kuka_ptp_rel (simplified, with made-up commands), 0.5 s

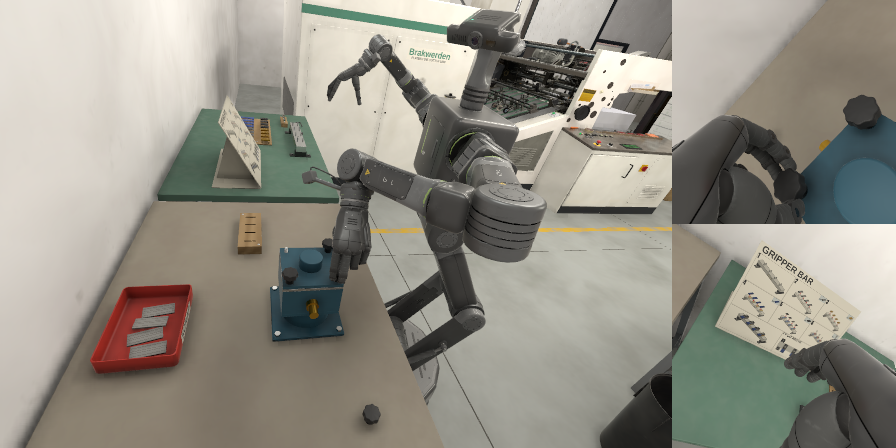R joints 131 91 -93 125 -89 91 -146, 332 -386 365, 0 0 -100, 100 0 0, 96, tips 15 -12 123, 21 106 124, 4 106 125, -13 107 122, -28 104 102. L joints 110 76 -115 129 67 -111 138, 321 415 182, -1 0 -100, -2 -100 0, 24, tips 15 -28 124, 23 -67 125, 6 -66 125, -10 -40 61, -21 -40 55. Torso joints 390. Base. Camera 374 945 641, -5 -84 -54, -99 -2 13

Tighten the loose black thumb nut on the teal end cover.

R: PTP_REL {A1 -0.04, A2 0.02, A3 -0.04, A4 -0.08, A5 -0.02, A6 -0.06, A7 -0.09}
L: PTP_REL {A1 -1.16, A2 24.54, A3 5.15, A4 7.11, A5 -10.71, A6 34.45, A7 -68.02}
L: GRIP(9.1)
L: SET_ring({ring_x 0.1, ring_y -0.9, ring_z -3.2})
L: SET_little({little_x -0.7, little_y -0.6, little_z -2.7})
